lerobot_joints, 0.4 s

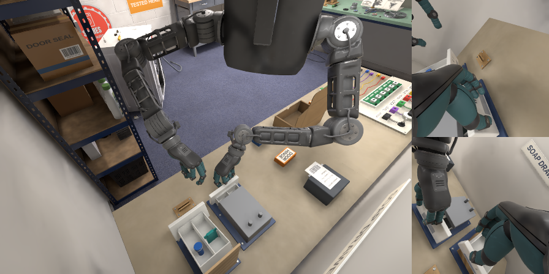R joints 78 53 -98 102 101 -29 -50, 545 -118 1000, 28 11 -95, 14 98 15, 40, tips 15 20 125, 24 74 126, 6 74 125, -10 40 66. L joints 34 22 -76 103 4 -71 43, 436 -27 862, 12 19 -97, -84 55 0, 44, tips 15 -17 124, 24 -76 125, 6 -77 126, -10 -40 66. Torso joints 455. Base. Camera 864 96 1602, -62 -29 -72, -37 93 -6
{"right_j1.pos": 77.5, "right_j2.pos": 52.5, "right_j3.pos": -98.0, "right_j4.pos": 101.6, "right_j5.pos": 100.7, "right_j6.pos": -29.1, "right_j7.pos": -49.8, "right_grip.pos": 41, "right_thumb_x.pos": 15.0, "right_thumb_y.pos": 19.7, "right_thumb_z.pos": 124.6, "right_index_x.pos": 23.5, "right_index_y.pos": 74.5, "right_index_z.pos": 125.8, "right_middle_x.pos": 6.3, "right_middle_y.pos": 74.3, "right_middle_z.pos": 125.4, "right_ring_x.pos": -9.8, "right_ring_y.pos": 40.2, "right_ring_z.pos": 66.2, "left_j1.pos": 34.1, "left_j2.pos": 21.7, "left_j3.pos": -76.4, "left_j4.pos": 103.4, "left_j5.pos": 3.8, "left_j6.pos": -71.4, "left_j7.pos": 42.7, "left_grip.pos": 46, "left_thumb_x.pos": 14.8, "left_thumb_y.pos": -17.2, "left_thumb_z.pos": 124.4, "left_index_x.pos": 23.6, "left_index_y.pos": -76.1, "left_index_z.pos": 125.2, "left_middle_x.pos": 6.4, "left_middle_y.pos": -76.9, "left_middle_z.pos": 125.7, "left_ring_x.pos": -10.0, "left_ring_y.pos": -40.2, "left_ring_z.pos": 66.3, "t1.pos": 454.8, "forward.pos": 0.0, "left.pos": 0.0, "turn_left.pos": 0.0}

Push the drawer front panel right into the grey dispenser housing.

{"right_j1.pos": 77.6, "right_j2.pos": 52.5, "right_j3.pos": -98.0, "right_j4.pos": 101.6, "right_j5.pos": 100.7, "right_j6.pos": -29.1, "right_j7.pos": -49.7, "right_grip.pos": 42, "right_thumb_x.pos": 15.3, "right_thumb_y.pos": 19.7, "right_thumb_z.pos": 124.5, "right_index_x.pos": 23.5, "right_index_y.pos": 74.7, "right_index_z.pos": 125.9, "right_middle_x.pos": 6.6, "right_middle_y.pos": 74.5, "right_middle_z.pos": 125.6, "right_ring_x.pos": -9.8, "right_ring_y.pos": 40.2, "right_ring_z.pos": 66.7, "left_j1.pos": 34.3, "left_j2.pos": 23.7, "left_j3.pos": -75.4, "left_j4.pos": 103.6, "left_j5.pos": 5.1, "left_j6.pos": -69.8, "left_j7.pos": 41.8, "left_grip.pos": 47, "left_thumb_x.pos": 15.0, "left_thumb_y.pos": -16.9, "left_thumb_z.pos": 124.4, "left_index_x.pos": 23.6, "left_index_y.pos": -76.2, "left_index_z.pos": 125.2, "left_middle_x.pos": 6.3, "left_middle_y.pos": -77.6, "left_middle_z.pos": 125.9, "left_ring_x.pos": -10.0, "left_ring_y.pos": -40.6, "left_ring_z.pos": 66.1, "t1.pos": 454.8, "forward.pos": 0.0, "left.pos": 0.1, "turn_left.pos": 0.0}
